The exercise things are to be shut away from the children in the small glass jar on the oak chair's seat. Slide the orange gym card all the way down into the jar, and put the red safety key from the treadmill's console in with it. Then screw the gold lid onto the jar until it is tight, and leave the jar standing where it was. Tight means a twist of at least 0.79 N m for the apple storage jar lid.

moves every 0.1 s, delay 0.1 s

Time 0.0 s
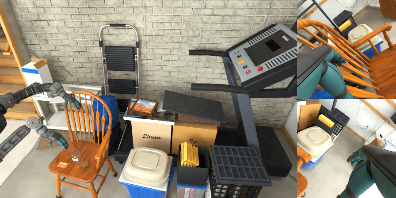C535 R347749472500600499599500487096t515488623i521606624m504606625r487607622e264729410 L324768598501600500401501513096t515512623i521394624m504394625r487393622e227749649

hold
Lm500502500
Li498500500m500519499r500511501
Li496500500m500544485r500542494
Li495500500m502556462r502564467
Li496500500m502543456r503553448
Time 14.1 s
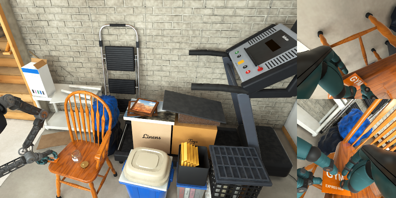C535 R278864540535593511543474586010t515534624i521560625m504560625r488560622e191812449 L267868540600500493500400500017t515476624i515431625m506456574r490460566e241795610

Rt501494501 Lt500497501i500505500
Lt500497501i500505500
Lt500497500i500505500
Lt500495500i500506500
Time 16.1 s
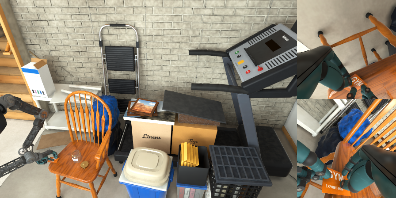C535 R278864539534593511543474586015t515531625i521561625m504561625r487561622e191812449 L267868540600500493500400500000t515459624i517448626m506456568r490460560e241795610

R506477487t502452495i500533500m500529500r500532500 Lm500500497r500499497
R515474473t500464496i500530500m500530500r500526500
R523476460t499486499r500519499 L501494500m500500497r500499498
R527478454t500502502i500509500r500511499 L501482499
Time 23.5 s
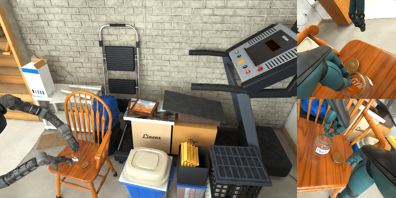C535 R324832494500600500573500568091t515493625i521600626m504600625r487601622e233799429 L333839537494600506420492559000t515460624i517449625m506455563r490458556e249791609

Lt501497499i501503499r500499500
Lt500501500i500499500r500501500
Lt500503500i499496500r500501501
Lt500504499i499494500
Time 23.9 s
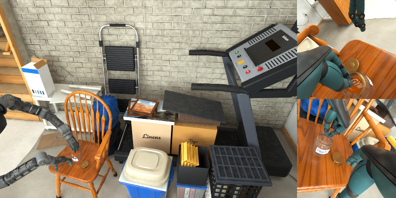C535 R324832494500600500573500568091t515493625i521600626m504600625r487601622e233799429 L333839537495600506420492559000t515463624i517449625m506455563r490458557e249791609

Lt500509499i498483500m500501505r500501504
Lt500510499i497480499m500502507r500501505
Lt500504501i499491499m500502508r500502506
Lm500502504r500501505
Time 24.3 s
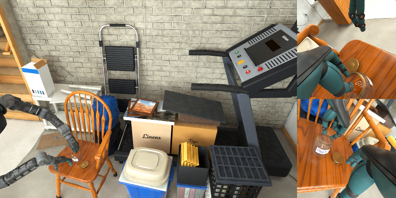C535 R324832494500600500573500568091t515493625i521600626m504600625r487601622e233799429 L333839537495600506420492559011t515471624i515433625m506457571r490460562e249791610

Li500504501m500500502r500501504
Li500503500m500500502r500500503
hold
Lm500499502
hold
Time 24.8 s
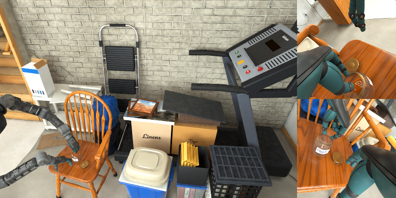C535 R324832494500600500573500568091t515493625i521600626m504600625r487601622e233799429 L333839537495600506420492559008t515470625i515437626m506457574r490460566e249791610

Lm500499501
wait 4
L501500500
hold
hold
hold
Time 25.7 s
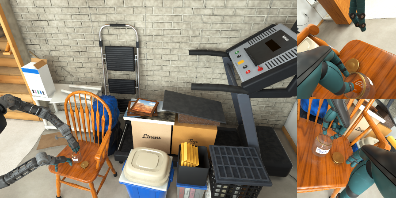C535 R324832494500600500573500568091t515493625i521600626m504600625r487601622e233799429 L333839537495600506420492559008t515470625i515437626m506457574r490460566e249791609

hold
R500497500e501497500 L500498500e501495502
R500493500e501492500 L500493500e501490502
R500487500e500487500 L500487500e501485501
R500483500e500482500 L500482500e500482500
R500479500e500479500 L500478500e500479500
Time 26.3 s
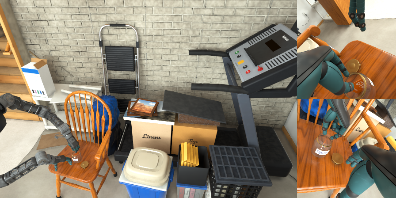C535 R324828494500600500573500568091t515493625i521600626m504600625r487601622e233794429 L333834537495600506420492559008t515470625i515437626m506457574r490460566e250785610

R500474500e501477500 L500474500e500477501
R500473500e502477500 L500473500e501477501
R501475500e501477500 L501475500e501477500
R500476500e501477500 L501476500e500477500
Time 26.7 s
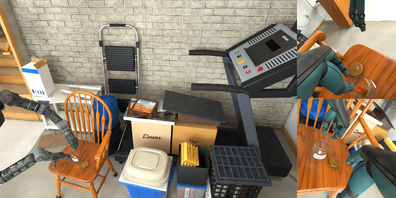C535 R324818494500600500573500568091t515493625i521600626m504600625r487601622e233785429 L333825537495600506420492559008t515470625i515437626m506457574r490460566e250776610

R500476500e500477500 L500477500e500477500
R500477500e500477500 L500477500e500477500
R500479500e500477500 L500478500e500477500
R500478500e500477500 L500478500e500477500
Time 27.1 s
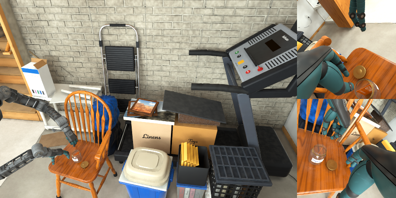C535 R324809494500600500573500568091t515493625i521600626m504600625r487601622e233776429 L333815537494600506420492559008t515470625i515437626m506457574r490460566e250767610

R500477500e500477500 L500477500e500477500
R500478500e500477501 L500478500e500477500
R500477500e500477501 L500477500e500477500
R500477500e500477500 L500477500e500477500
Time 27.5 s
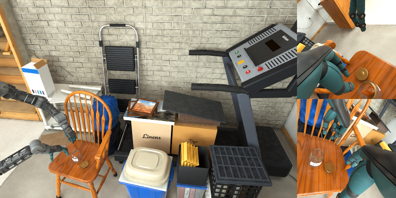C535 R324799494500600500573500568091t515493625i521600626m504600625r487601622e233767429 L333805537494600506420492559008t515470625i515437626m506457574r490460566e250758610

R500476500e501477500 L500476500e500477500
R500477500e501477500 L500477500e500478500
R500477500e500478500 L500477500e500478500
R500478500e500478500 L500478500e500478500
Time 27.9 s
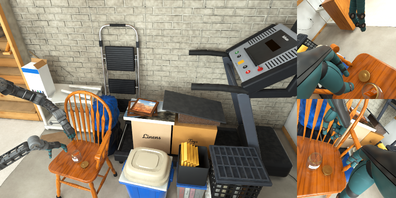C535 R324791494500600500573500568091t515493625i521600626m504600625r487601622e233758429 L333797537495600506420492559008t515470625i515437626m506457574r490460566e250749610

R500479500e500478500 L500479500e500478500
R500480500e500478500 L500480500e500478500
R500479500e500478500 L500479500e500478500
R500478500e500478500 L500478500e500478500
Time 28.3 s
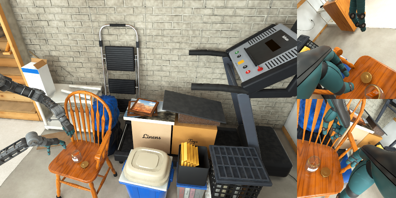C535 R324782494500600500573500568091t515493625i521600626m504600625r487601622e233749429 L333788537494600506420492559008t515470625i515437626m506457574r490460566e250740610

R500478500e500478500 L500478500e500478500
R500481500e499478501 L500481500e499479499
R500486500e499481501 L500486500e499481499
R500492500e499488501 L500492500e499488499
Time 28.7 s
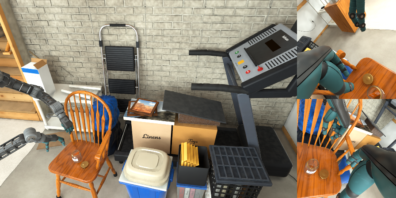C535 R325773494500600500573500568091t515493625i521600626m504600625r487601622e233740429 L333780537495600506420492559008t515470625i515437626m506457574r490460566e250731610

hold
hold
hold
hold
L500499500
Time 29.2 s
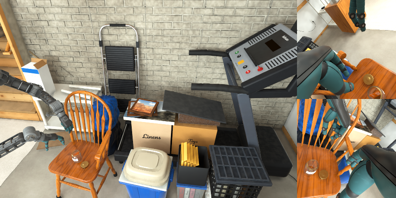C535 R325773494500600500573500568091t515493625i521600626m504600625r487601622e233739429 L333779537495600506420492559008t515470625i515437626m506457574r490460566e250730610

hold
R500498500 L500498500
R500494500e500494500 L500494500e500494500
R500489500e500488500 L500489500e500489500
R500484500e500483500 L500483500e500483500
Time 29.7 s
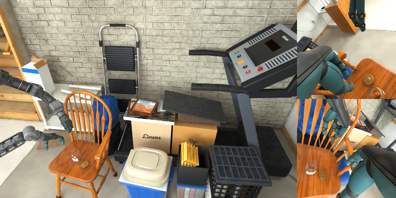C535 R324770494500600500573500568091t515493625i521600626m504600625r487601622e233737429 L333777537495600506420492559008t515470625i515437626m506457574r490460566e250728610

R500480500e500480500 L500480500e500480500
R500475500e501477500 L500475500e501477501
R500472500e502476499 L501472500e501476501
R500473500e501477499 L500473500e501477501
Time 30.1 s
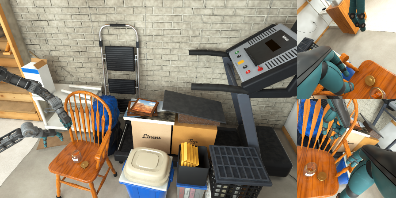C535 R324761494500600500573500568091t515493625i521600626m504600625r487601622e233728429 L333767537494600506420492559008t515470625i515437626m506457574r490460566e250719610

R500476500e501478500 L500476500e500478500
R500479500e500478501 L500479500e500479500
R500479500e500478501 L500479500e500478500
R500478500e500477500 L500477500e500477500
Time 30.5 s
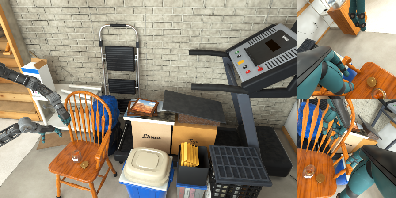C535 R324752494500600500573500568091t515493625i521600626m504600625r487601622e233720429 L333758537494600506420492559008t515470625i515437626m506457574r490460566e250711610

R500476500e500477500 L500476500e500477500
R500478500e500477500 L500478500e500478500
R500477500e500478500 L500478500e500478500
R500479500e500478500 L500479500e500478500
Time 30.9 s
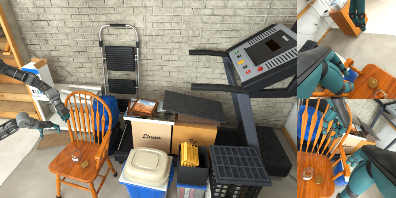C535 R324741494500600500573500568091t515493625i521600626m504600625r487601622e233711429 L333748537494600506420492559008t515470625i515437626m506457574r490460566e250701610

R500477500e500478500 L500477500e500478500
R500479500e500478500 L500478500e500478500
R500478500e500478500 L500478500e500478500
R500478500e500478500 L500478500e500478500
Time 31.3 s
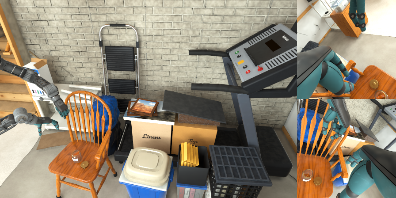C535 R324733494500600500573500568091t515493625i521600626m504600625r487601622e233702429 L333739538495600506420492559008t515470625i515437626m506457574r490460566e250693610

R500477500e500478500 L500478500e500478500
R500478500e500478500 L500478500e500478500
R500478500e500478500 L500478500e500478500
R500479500e500478500 L500478500e500478500
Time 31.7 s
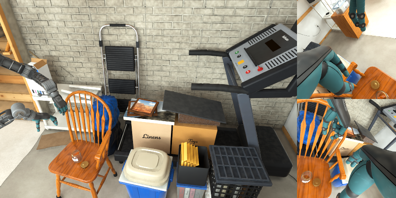C535 R324725494500600500573500568091t515493625i521600626m504600625r487601622e233693429 L333731537495600506420492559008t515470625i515437626m506457574r490460566e250684610

R500479500e500478500 L500478500e500478500
R500479500e500478500 L500479500e500478500
R500480500e500478500 L500480500e500478500
R500483500e499479501 L500483500e499479499
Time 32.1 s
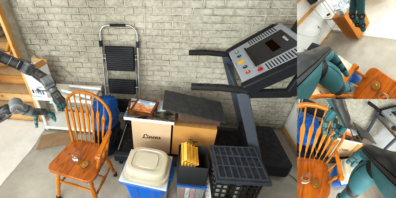C535 R325715494500600500573500568091t515493625i521600626m504600625r487601622e233684429 L333722537494600506420492559008t515470625i515437626m506457574r490460566e250675610

R500488500e499483501 L500488500e499483499
R499493500e499490501 L500494500e499491499
hold
hold
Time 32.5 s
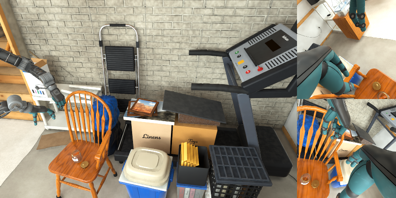C535 R324713494500600500573500568091t515493625i521600626m504600625r487601622e233679429 L333719538495600506420492559008t515470625i515437626m506457574r490460566e250670610

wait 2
L500499500
B502500500
B506500501
B510500501
